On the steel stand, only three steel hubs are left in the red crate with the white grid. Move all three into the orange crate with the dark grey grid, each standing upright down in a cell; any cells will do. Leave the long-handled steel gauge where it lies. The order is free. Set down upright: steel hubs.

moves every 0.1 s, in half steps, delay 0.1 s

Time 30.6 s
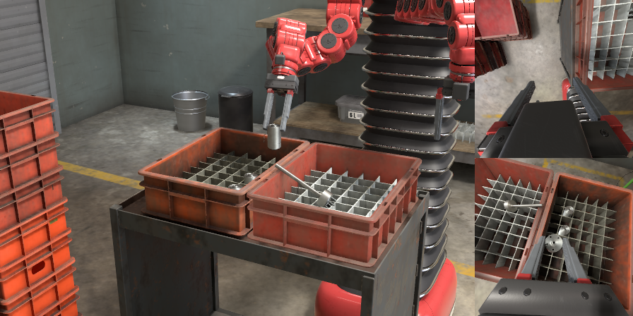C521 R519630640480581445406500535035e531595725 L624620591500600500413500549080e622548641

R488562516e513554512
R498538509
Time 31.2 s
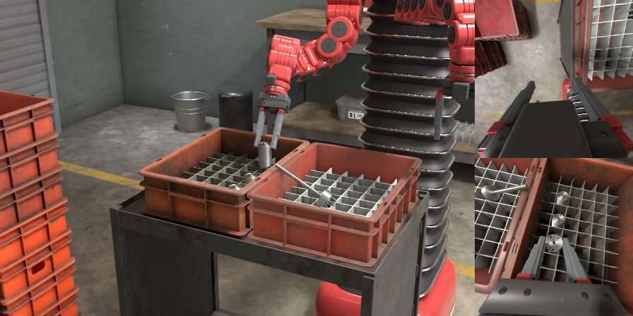C521 R515641643478581446407500537035e532602727 L624620591500600500413500549080e622548641

R501496501
hold
R501500501
R503506503
R503514503499500501500
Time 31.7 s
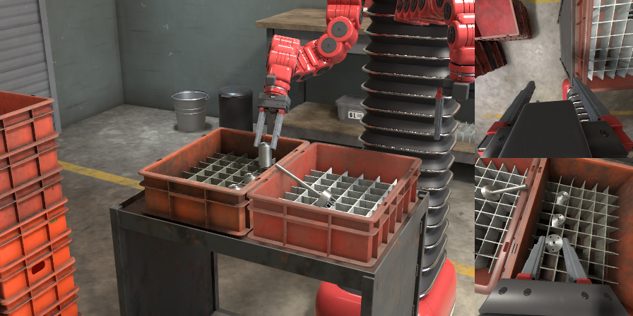C521 R515642643478581446407500537035e532602727 L624620591500600500413500549080e622548641

R503520503
R503526503
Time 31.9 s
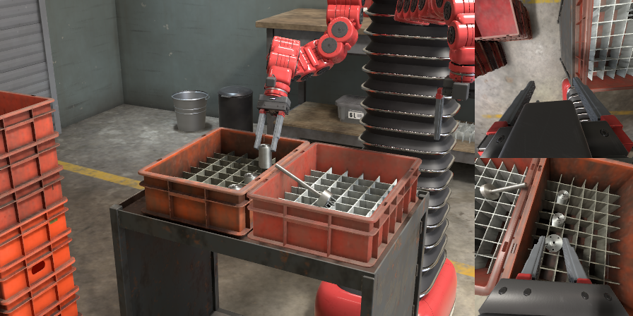C521 R515643643478581445407500537035e533604728 L624620591500600500413500549080e622548641

R503534503
R504540504
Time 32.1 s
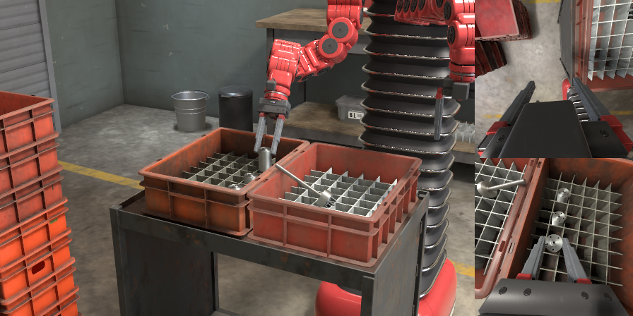C521 R515646643478581445407500537035e534605729 L624620591500600500413500549080e622548641

R504542504
R504536501
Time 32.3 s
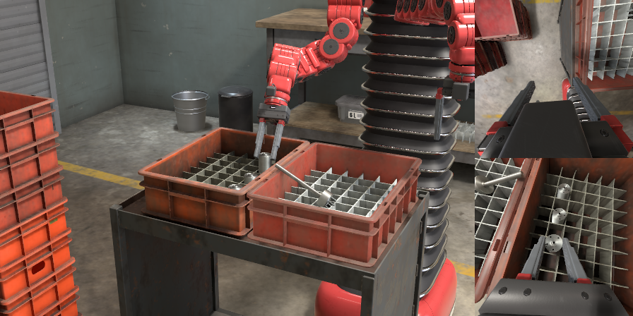C521 R516651643478581445407500537035e535607729 L624620591500600500413500549080e622548641

R501526501
R501516501
